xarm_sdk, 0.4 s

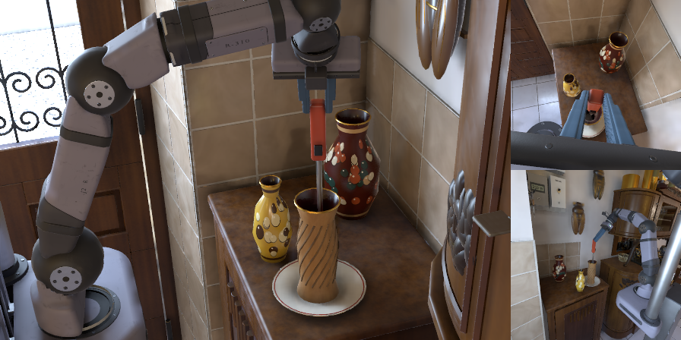R 497 98 405, 20 54 -82, 94 -34 1, 25. Camera 112 -996 970, 21 83 -51, 96 -27 -5
arm.set_servo_cartesian([496.6, 98.4, 404.8, 179.6, -35.1, 70.2])
arm.set_gripper_position(168)

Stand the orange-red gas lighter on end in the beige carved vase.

arm.set_servo_cartesian([494.2, 98.9, 310.0, 179.8, -34.8, 69.5])
arm.set_gripper_position(4)
